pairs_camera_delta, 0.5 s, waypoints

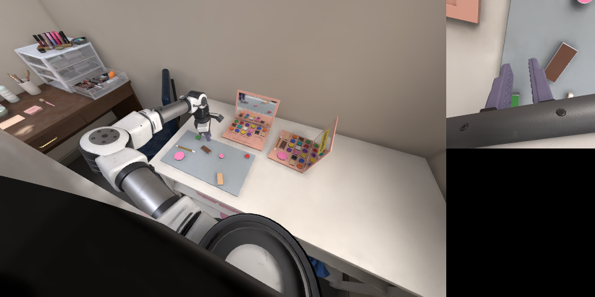R -74 -60 773, 14 61 78, -2 79 -61, 22. Base. Camera 623, 0 -62 -78

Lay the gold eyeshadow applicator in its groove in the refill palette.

position x=-139 y=+38 z=-14 rotation rx=+1.3 ry=+6.4 rz=+21.0 | base forward=+0 left=+0 turn_left=+0.0
